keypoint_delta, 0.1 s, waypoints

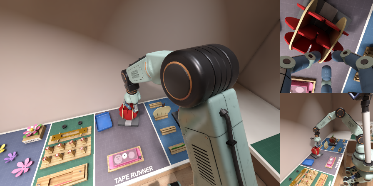R -43 545 452, -1 100 5, 100 1 -6, 22, tips 0 -19 147, 16 10 147, -16 9 146. Base. Camera 689, 0 68 74, 100 0 0

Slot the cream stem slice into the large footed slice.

R500499501504501497495501499t500499500i500500500m500500500 B500500500
